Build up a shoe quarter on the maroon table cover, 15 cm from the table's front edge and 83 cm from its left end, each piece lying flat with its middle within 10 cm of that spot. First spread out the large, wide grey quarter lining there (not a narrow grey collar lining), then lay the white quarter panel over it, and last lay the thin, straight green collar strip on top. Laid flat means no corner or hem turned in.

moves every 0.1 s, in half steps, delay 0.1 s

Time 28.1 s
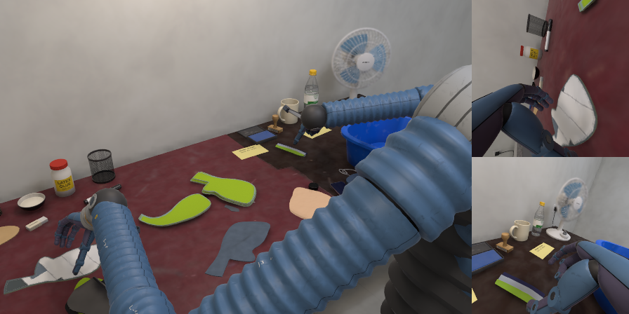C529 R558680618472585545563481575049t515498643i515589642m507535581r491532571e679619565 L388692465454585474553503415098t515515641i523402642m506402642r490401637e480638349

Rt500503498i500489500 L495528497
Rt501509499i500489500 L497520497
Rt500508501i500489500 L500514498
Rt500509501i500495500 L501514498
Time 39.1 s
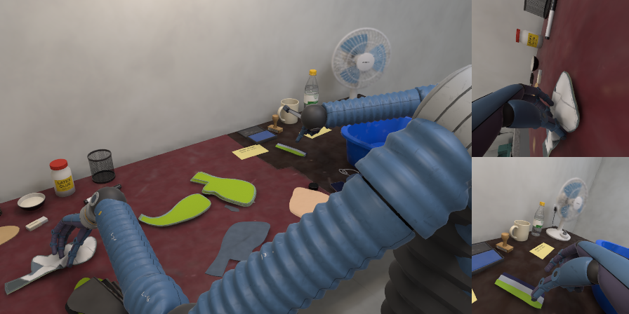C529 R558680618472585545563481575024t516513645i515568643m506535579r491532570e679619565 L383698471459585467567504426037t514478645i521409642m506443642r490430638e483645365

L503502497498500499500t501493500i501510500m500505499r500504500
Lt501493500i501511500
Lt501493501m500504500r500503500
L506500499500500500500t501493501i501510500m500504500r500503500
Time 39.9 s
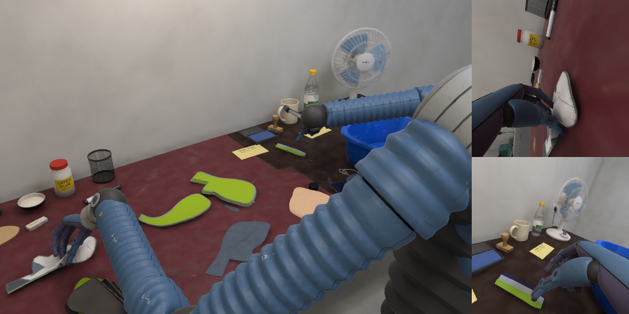C529 R558680618472585545563481575024t516513645i515569643m506535579r491532570e679619565 L383698471458585468567505426022t514471645i522418642m506449642r490438638e483646364

Lt501497500i501505500r500502500
Lt501499500i501503500m500503500r500502500
Lt501500500i501502501
L504498499t501501500
Lt500499500i500502500
L502498500t500496499i500503499m500502499
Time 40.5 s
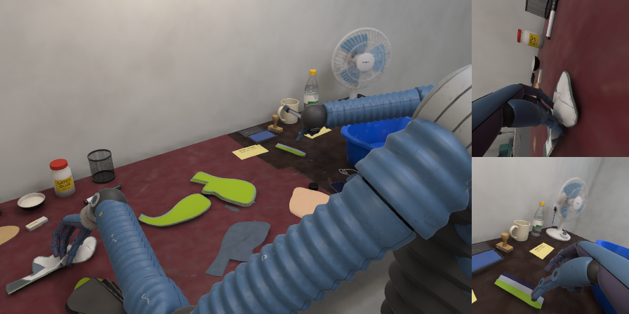C529 R558680618472585545563481575024t516513645i515568643m506535579r491532570e679619565 L383697471458585467567505426022t515473645i523421642m506451642r490441638e483646364

L502496500t501495500i500504499m500502499
L504492501t501494500r500501500
L504486501t501496500m500503499r500502500
L502482500t500498500
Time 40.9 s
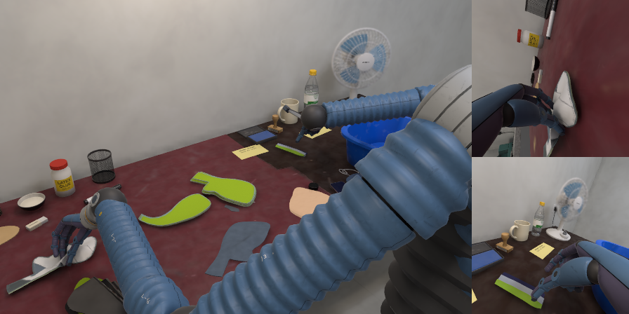C529 R558680618472585545563481575024t516513645i515568643m506535579r491532570e679619565 L383697471458585467567505426020t515472645i523423642m506451642r490441638e483645364

L502476500t500499500m500503500
L502468500t500499500i500499501
L502458500t500499500
L501450498t500499500
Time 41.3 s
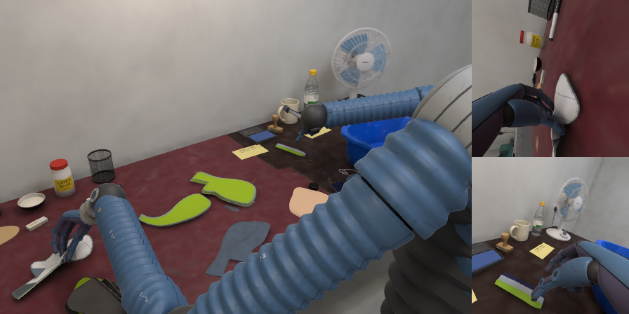C529 R558680618472585545563481575024t516513645i515568643m506535579r491532570e679619565 L383692471458585467567505426020t515472644i523424642m506452643r490443638e482644364

L504444499t500499500r500501500
L504442499e484480500
L502444501t500499500
L501454498
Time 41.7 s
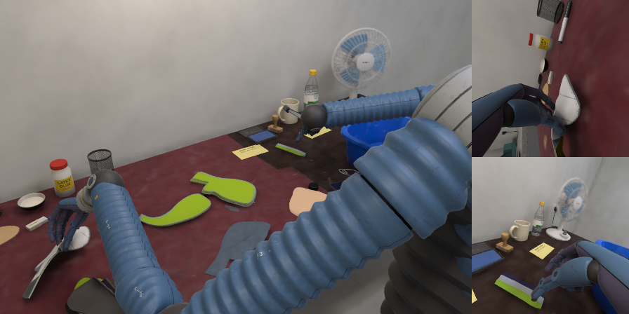C529 R558680618472585545563481575024t516513645i515568643m506535579r491532570e679619565 L383682471458585467567505426020t515473644i523423642m506452643r490443638e479640362

L502464500
L502478500t500499500
hold
hold
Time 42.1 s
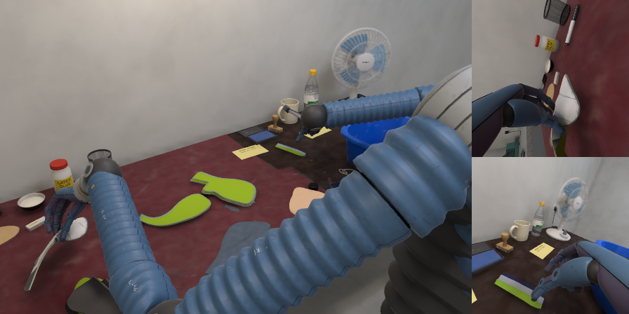C529 R558680618472585545563481575024t516513645i515568643m506535579r491532570e679619565 L383676471458585467567505426020t515473644i523423642m506452643r490444638e478639362

hold
hold
L513482501
L525468502
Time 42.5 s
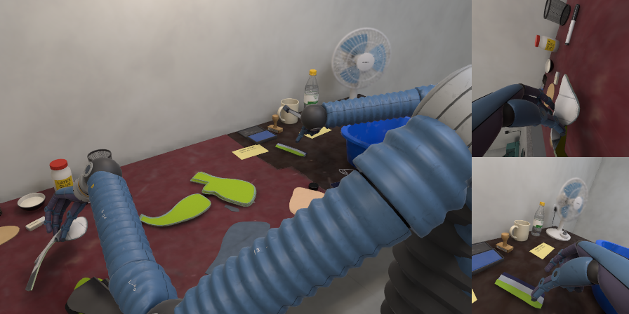C529 R558680618472585545563481575024t516513645i515568643m506535579r491532570e679619565 L383676471458585467567505426020t515473644i523423642m506452643r490444638e478639361

L534454504
L541446506
L553440507
L566438508
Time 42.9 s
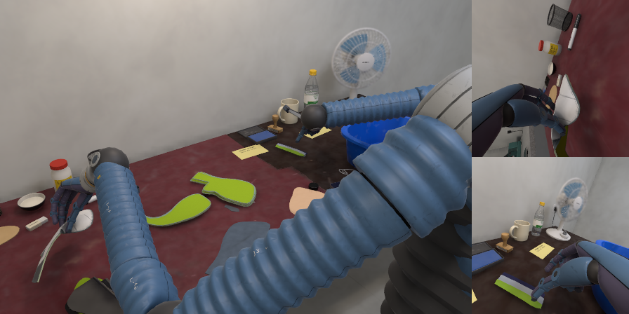C529 R558680618472585545563481575024t516513645i515568643m506535579r491532570e679619565 L389668472458585467567505426020t515473644i523423642m506452643r490444638e477638360

L581446510500498500500
L596458513
L607480516498496500500
L609498516e518526512
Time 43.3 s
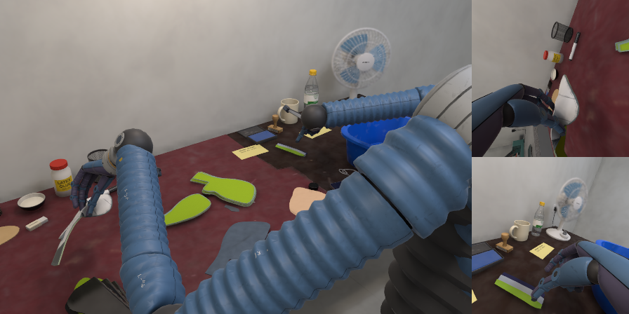C529 R558680618472585545563481575024t516513645i515568643m506535579r491532570e679619565 L408658475458585467568505427020t515473644i523423642m506452643r490444638e479640359

L609510516500496498500e522528513
L607514516
L607514516500498500500
L609516516500496500500
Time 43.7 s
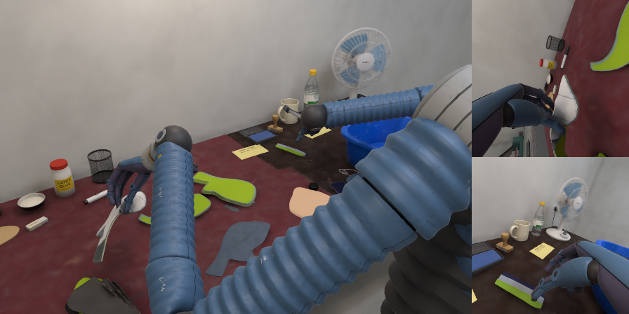C529 R558680618472585545563481575024t516513645i515568643m506535579r491532570e679619565 L428660478459585466569505428020t515473644i523423642m506452643r490444638e483644360

L609514516
L609514516498496499500
L609514516e531534531
L609514516500496500500e531534531
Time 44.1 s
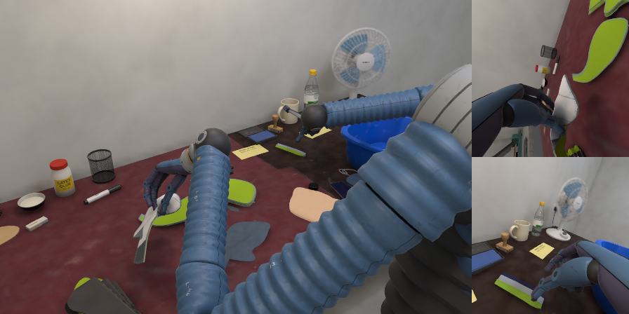C529 R558680618472585545563481575024t516513645i515568643m506535579r491532570e679619565 L451664481460585465571505430020t515473644i523423642m506452643r490444638e490653364

L609514516
L607514516
L607514516500498500500
L607518514
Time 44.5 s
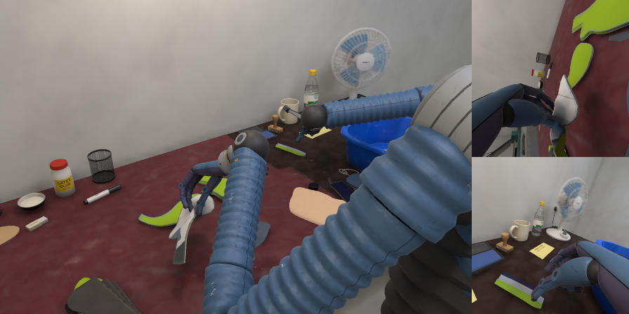C529 R558680618472585545563481575024t516513645i515568643m506535579r491532570e679619565 L474667485460585465572505431020t515473644i523423642m506452643r490444638e498660370

L604528513498498499500e545534532
L597540508498498499500e546530526
L584554505e544530511
L568566501e543528497
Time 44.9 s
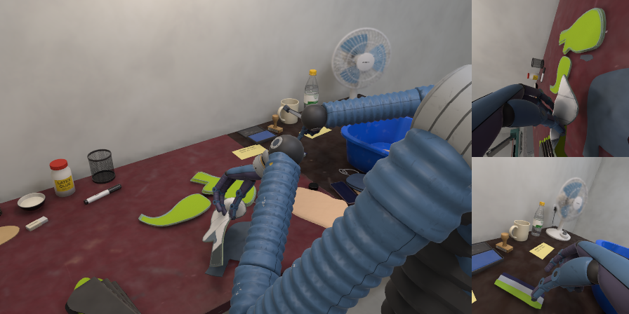C529 R558680618472585545563481575024t516513645i515569643m506535579r491532570e679619565 L495674488461584464573505432020t515473644i523423642m506452643r490444638e507667376

L548568496e536522489
L535564493e529516484
L523554494
L517546496
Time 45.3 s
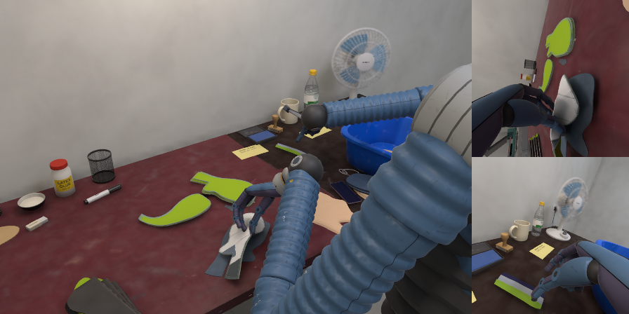C529 R558680618472585545563481575024t516513645i515568643m506535579r491532570e679619565 L507688488461584463573504432021t515473644i523423642m506452643r490444638e515672374

L514532497
L510520498
hold
L501502498
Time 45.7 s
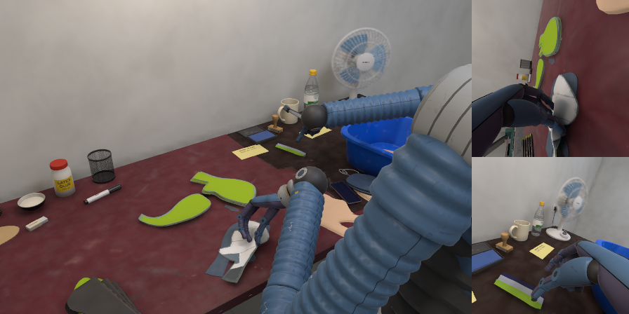C529 R558680618472585545563481575024t516513645i515568643m506535579r491532570e679619565 L510696487461584463573504432021t515473644i523423642m506452643r490444638e518674372

hold
hold
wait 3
L500500498
hold
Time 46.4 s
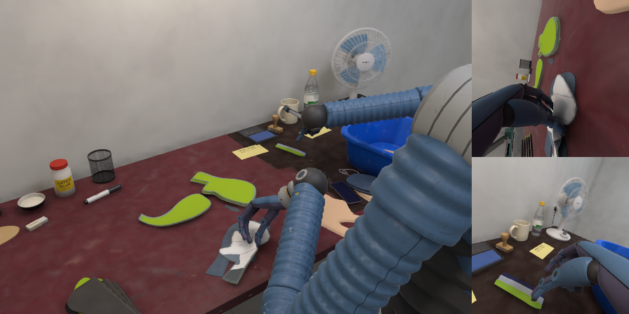C529 R558680618472585545563481575024t516513645i515568643m506535579r491532570e679619565 L510696487461585463573504432021t515473644i523423642m506452643r490444638e518674372

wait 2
Rt499502500i500496500 L500496498t499503501i500498500m500497500r500496500
Rt499506500i500494500 L500494498t499517503i501492500m500485501r500487502
Rt499509500 Lt499532500i501485500m500462501r500471501
Rt499500500i500498499 L501494498t500532496i500485500m500460499r500467500
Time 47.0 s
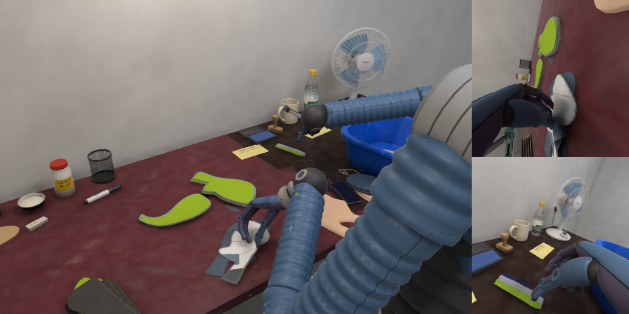C529 R558680618472585545563481575020t516515645i515564643m506535579r491532570e679619565 L509696487461585463573504432037t515483647i523418643m506443644r490435639e518674372

Rt499503500i500495498m501499499r500500498 L501494498t501523494
Rt499501500i500498500m501499501r500499500 L500492498m499487498r500488498
Rt499504500r500500501 Lt501499500
Rt499504500 L500492500t500502500
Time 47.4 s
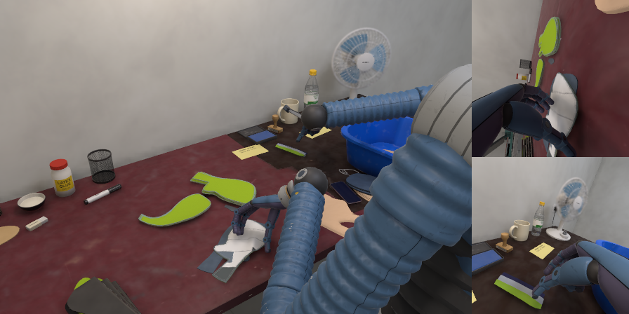C529 R558680618472585545563481575016t516517645i515560641m506535579r491531569e679619565 L509696487461585463573504432089t515511642i523406643m506408642r490406638e518674372

L502490500t500497501m500499500
Rt498504500 L501488498t499502500
Rt498501500i499498500 L500486498t500498501
Rt498503500i500495499m500499499r500500497 L500480498t500502500
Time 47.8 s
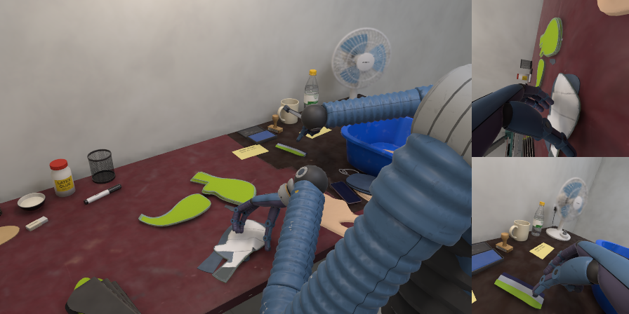C529 R558680618472585545563481575015t517519645i515561642m507536579r491532571e679619565 L510694487461585463573504432089t515510642i523406643m506405642r490404637e518674372

Rt498502500i500499500m500498501r500500499 L502468500t500499500
Rt498501500i500499500 L500456498t500499500e487494514
Rt498503500i500498499m500499499r500500499 L490444494t500501499e479488514
Rt499502500i500501500m500499501r500500501 L477434489502500500500t500499500e473486507
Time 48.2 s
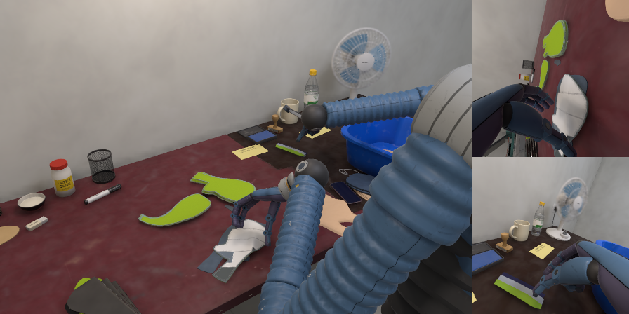C529 R558680618472585545563481575013t516519645i515559642m506535579r491532570e679619565 L509687487461585463573504432089t515509642i523406643m506405642r490404637e515672374

Rt499501500i500500499 L462424481506500499500t500502499e467480492
Rt499502500i500498499m500499499r500500499 L448418474512502497500t500498501
Ri500497499m500499497r500500496 L432420470519504495500t500501500
Rm500499496 L421432464523504494500t500498501
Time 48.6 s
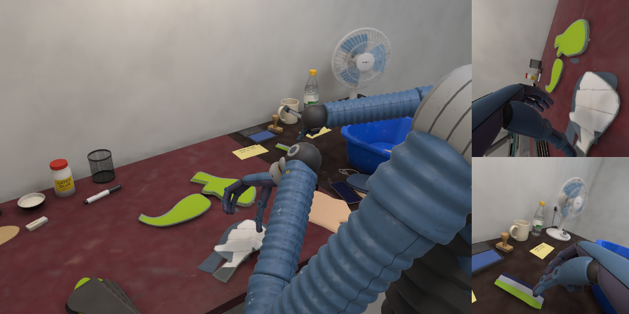C529 R558680618472585545563481575012t516519645i516558641m506536579r491532569e679619565 L500672483462587469573507432089t515510642i523406643m506405642r490404637e508667369

Rr500501497 L412444461527504493500t500499500
R500498500m501499496r500501498 L405456460529504493500t500499500e467458403
R493504504t499502500r500501498 L400468457531506492500e470452392
R484512508 L398476458531506492500t500503499e482452387
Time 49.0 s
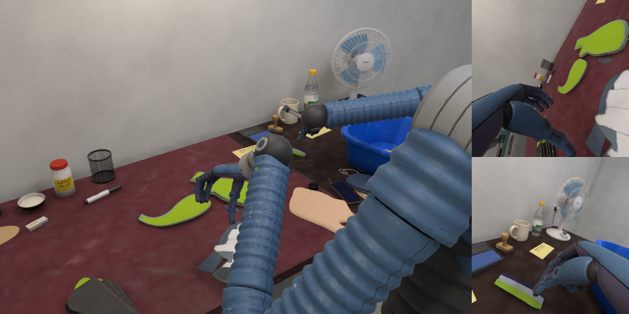C529 R558680618472585545563481575011t516520645i516556641m506536576r491532565e679619565 L484662477466593486571516432088t515509643i523405643m506405642r490404637e503661355

R476520512m500499497 L398482458533506492500t500499500e494454388
R471524516 L398484458533506492500t500502500e500452395
R471530518 L398488458533506492500t500498501e506456403
R471534518 L400488457533504494500t500502500e512462418
